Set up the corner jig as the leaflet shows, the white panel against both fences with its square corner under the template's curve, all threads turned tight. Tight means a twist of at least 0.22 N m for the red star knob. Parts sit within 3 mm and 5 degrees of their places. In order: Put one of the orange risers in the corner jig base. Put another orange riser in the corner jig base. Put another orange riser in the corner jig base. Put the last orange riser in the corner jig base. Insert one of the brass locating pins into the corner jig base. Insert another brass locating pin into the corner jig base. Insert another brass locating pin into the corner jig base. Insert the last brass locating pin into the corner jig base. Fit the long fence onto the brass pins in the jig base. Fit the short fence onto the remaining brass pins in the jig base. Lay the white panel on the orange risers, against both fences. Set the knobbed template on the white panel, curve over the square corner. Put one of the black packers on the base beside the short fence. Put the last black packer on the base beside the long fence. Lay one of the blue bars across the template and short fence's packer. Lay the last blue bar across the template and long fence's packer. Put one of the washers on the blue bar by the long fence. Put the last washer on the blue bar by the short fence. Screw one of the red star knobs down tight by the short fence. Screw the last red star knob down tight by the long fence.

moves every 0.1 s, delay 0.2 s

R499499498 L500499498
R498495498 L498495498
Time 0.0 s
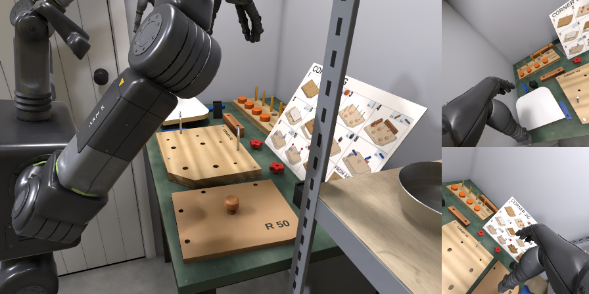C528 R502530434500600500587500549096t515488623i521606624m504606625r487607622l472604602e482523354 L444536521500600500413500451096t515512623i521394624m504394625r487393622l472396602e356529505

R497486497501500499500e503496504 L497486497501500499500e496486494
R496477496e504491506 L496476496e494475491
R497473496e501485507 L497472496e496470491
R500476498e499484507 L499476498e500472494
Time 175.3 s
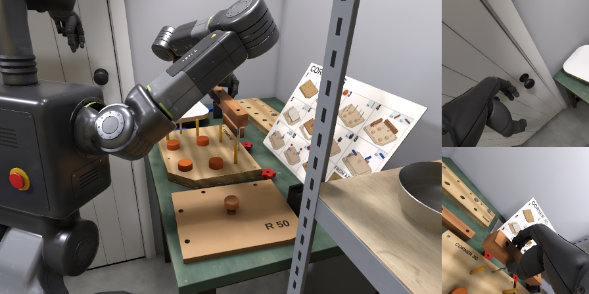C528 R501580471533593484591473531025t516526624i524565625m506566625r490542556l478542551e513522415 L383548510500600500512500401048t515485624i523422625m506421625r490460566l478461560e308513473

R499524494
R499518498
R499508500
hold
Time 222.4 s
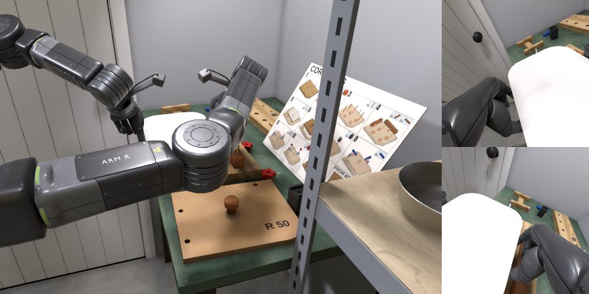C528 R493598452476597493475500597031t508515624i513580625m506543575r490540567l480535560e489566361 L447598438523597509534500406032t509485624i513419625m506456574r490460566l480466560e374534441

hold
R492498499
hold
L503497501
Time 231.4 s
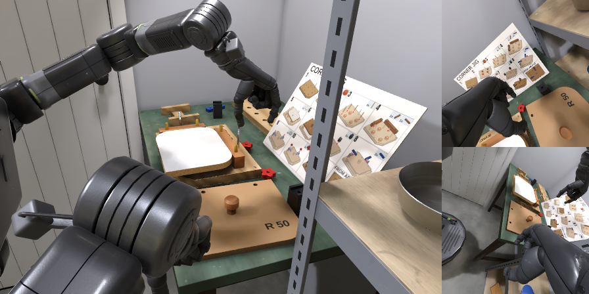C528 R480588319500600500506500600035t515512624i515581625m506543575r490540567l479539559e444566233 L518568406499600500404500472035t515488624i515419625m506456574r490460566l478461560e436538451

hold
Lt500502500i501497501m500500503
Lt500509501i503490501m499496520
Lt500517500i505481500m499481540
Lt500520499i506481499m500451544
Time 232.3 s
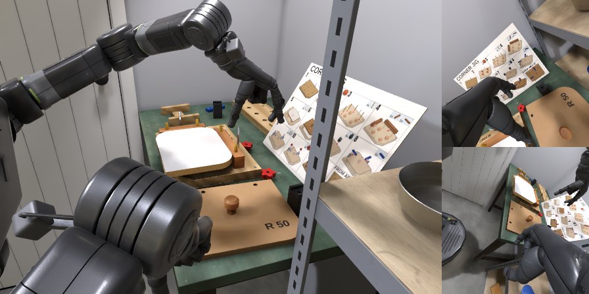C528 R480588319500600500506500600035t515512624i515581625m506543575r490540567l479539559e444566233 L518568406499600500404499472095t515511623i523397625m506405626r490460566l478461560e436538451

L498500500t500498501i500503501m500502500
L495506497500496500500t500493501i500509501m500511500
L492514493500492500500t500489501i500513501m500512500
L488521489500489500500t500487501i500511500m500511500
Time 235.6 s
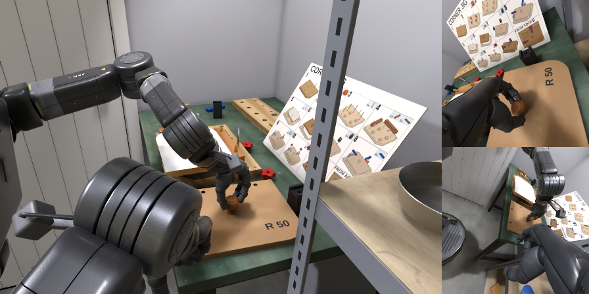C528 R480588319500600500506500600035t515512624i515581625m506543575r490540567l479539559e444566233 L504612391500600500427500431028t515477625i524433626m506433626r490460566l479461560e446553442

Lt503467488i498516495m500514494r500500497
Li497517495r500500497l501499497
Lr500500497
Lr500500497l501499498
Lr500500497l500500498
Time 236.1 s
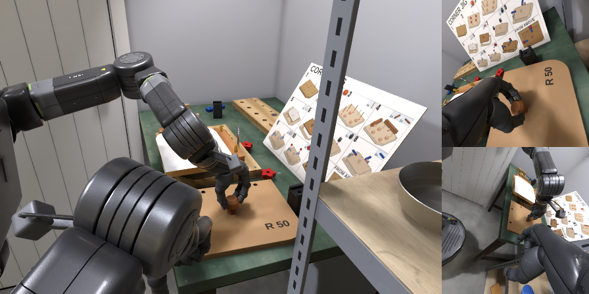C528 R480588319500600500506500600035t515512624i515581625m506543575r490540567l479539559e444566233 L504612391500600500427500431025t515474624i524434625m507434624r490460562l479461556e446554442

hold
Lr500499497l500500498
hold
hold
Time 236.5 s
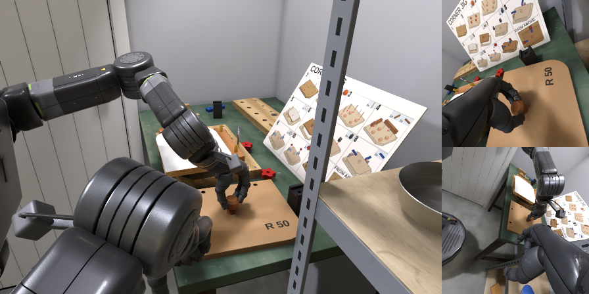C528 R480588319500600500506500600035t515512624i515581625m506543575r490540567l479539559e444566233 L504612391500600500427500431025t515474624i523434625m507434624r490460559l479460553e446554442

L498498499r499499499l500499499
L496496496
L494493493
L493488493i498517494r500498499l500499499
L495480496
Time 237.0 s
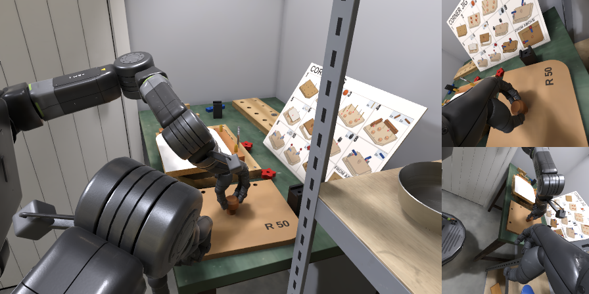C528 R480588319500600500506500600035t515512624i515581625m506543575r490540567l479539559e445566233 L504612391500600500428500431025t515474624i523433626m507434625r490458557l478459551e446553442

L497471499500501500500
L497463504500503500500
L496459509500505500500e490479509
L493462518500510500500e484482521
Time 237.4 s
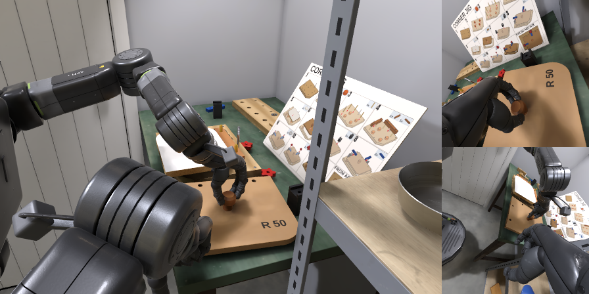C528 R480588319500600500506500600035t515512624i515581625m506543575r490540567l479539559e444566233 L502605389500600500427500432025t515474624i524434625m507434625r490457556l478458551e446550441

L490469525499516500500e478488533
L489479529499518500500e475495537
L489485530500519500500e474500536
L489489529500519500500e474504535
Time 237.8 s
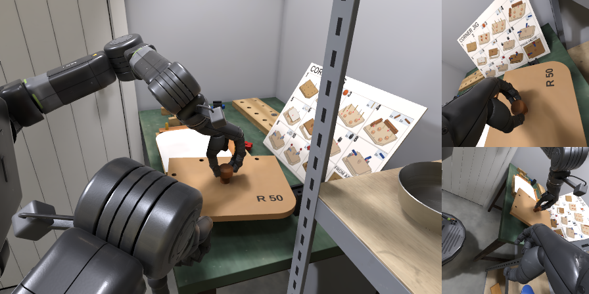C528 R480588319500600500506500600035t515512624i515581625m506543575r490540567l479539559e444566233 L500591395500600500418500443025t515474624i524434625m507434625r490457556l478458551e439543450

L489490529500519500500e471506534
L489490529500518499500e471507531
L489491529500518499500t505468488m499515494e470508529
L489492529499519500500e470509526
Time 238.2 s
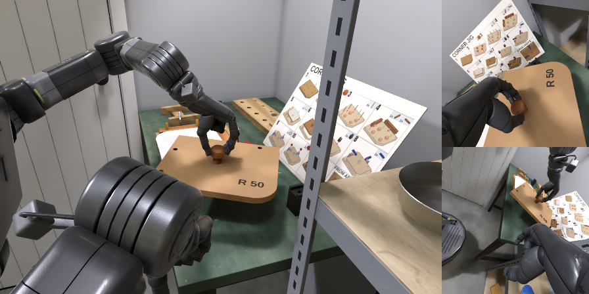C528 R480588319500600500506500600035t515512624i515581625m506543575r490540567l479539559e444565233 L496586408499600500405499468025t515474624i524434625m507434625r490457556l478458551e427545466

L489491529499519500500
L489491529500518500500
L489490529500518500500
L489490528500519500500
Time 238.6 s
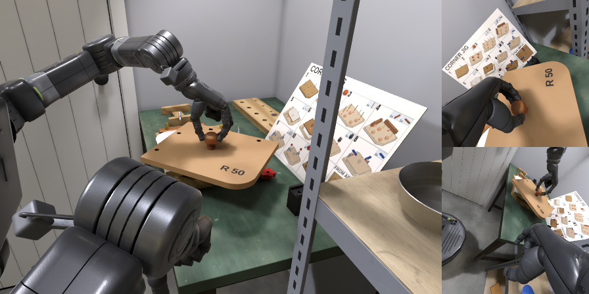C528 R480588319500600500506500600035t515512624i515581625m506543575r490540567l479539559e444566233 L492584420500600500400500496025t516474624i524434625m506434625r490457556l478458551e414549478

L489491528500519499500
L489491529500519499500
L489491529500518500500
L489491529500519500500
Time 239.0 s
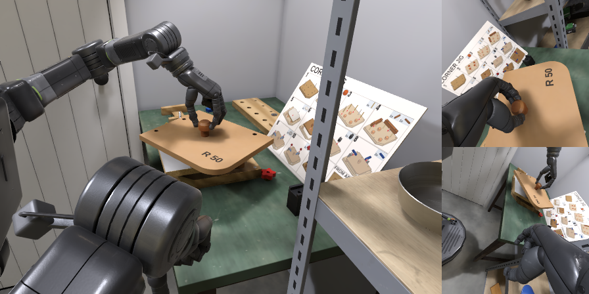C528 R480588319500600500506500600035t515512624i515581625m506543575r490540567l479539559e444566233 L488581433500600500403500524025t516474624i524434625m506434625r490457556l478458551e404554485

L489491528500519500500e486502505
L489493528500519500500
L489495526500518500500
L491506521500514500500
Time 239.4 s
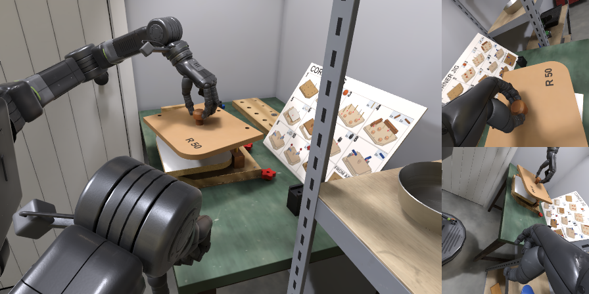C528 R480588320500600500506500600035t515512624i515581625m506543575r490540567l479539559e444566233 L484579446500600500413500549025t516474624i524434625m506434625r490457556l478458551e397557488

L494516515500510500500
L496519509500506500500
L498515503
L499508499
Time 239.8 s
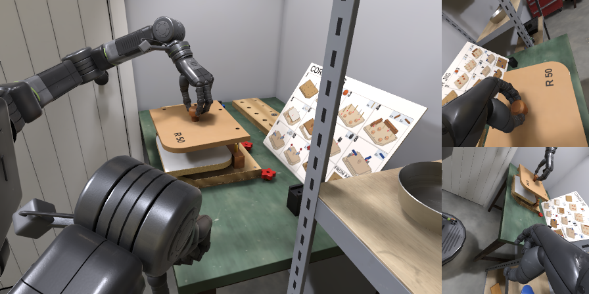C528 R480588320500600500506500600035t515512624i515581625m506543575r490540567l479539559e444566233 L480582455500600500426500567025t516474624i524434625m506434625r490457556l478458551e394560489

hold
hold
hold
hold
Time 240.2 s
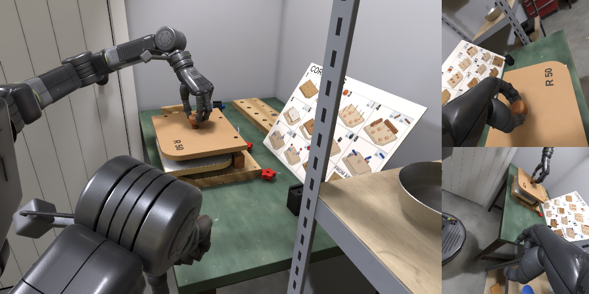C528 R480588320500600500506500600035t515512624i515581625m506543575r490540567l479539559e444566233 L480587456500600500427500568025t516474624i524434625m506434625r490457556l478458551e393562490

hold
L499496498
hold
hold
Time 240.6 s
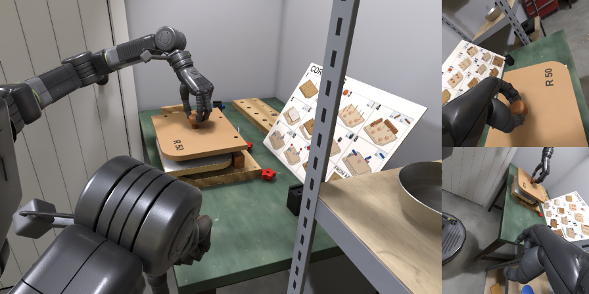C528 R480588320500600500506500600035t515512624i515581625m506543575r490540567l479539559e444566233 L480587456500600500427500568025t516474624i524434625m506434625r490457556l478458551e393562490

hold
Lm499514494l501502502
hold
Ll501502502
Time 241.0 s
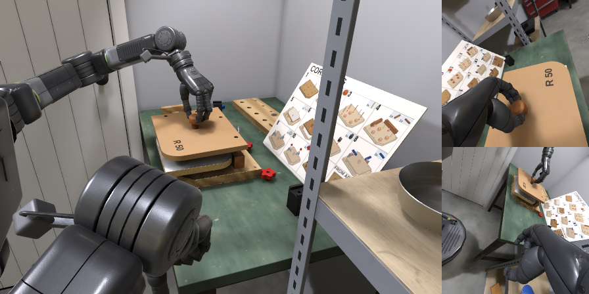C528 R480588320500600500506500600035t515512624i515581625m506543575r490540567l479539559e444566233 L480587456500600500427500568025t516474624i524434625m506434625r490457556l478458551e393562490

Ll502502502
hold
Ll501501502
hold
hold
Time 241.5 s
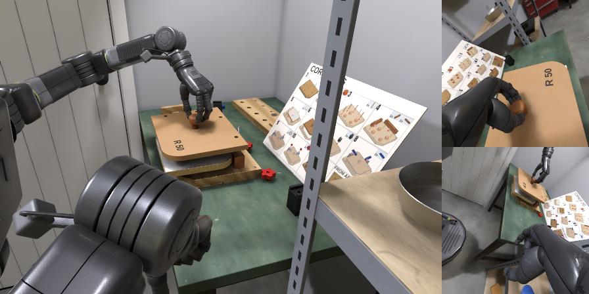C528 R480588320500600500506500600035t515512624i515581625m506543575r490540567l479539559e444566233 L480587456500600500427500568025t516474624i524434625m506434625r490457556l480462553e393562490

hold
L499498500498500501500
L499500501497501502500
hold
L500498500499500500500
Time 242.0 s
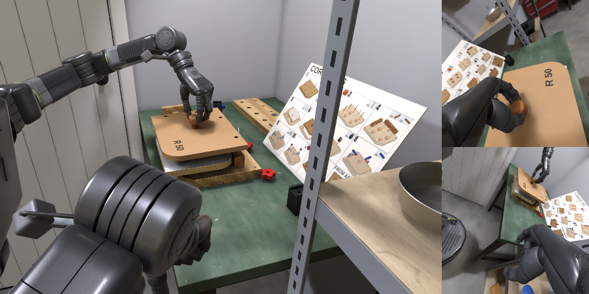C528 R480588320500600500506500600035t515512624i515581625m506543575r490540567l479539559e444566233 L480588456499600498427501568025t516474624i524434625m506434625r490457556l479462554e393562490

hold
L499497499
hold
hold
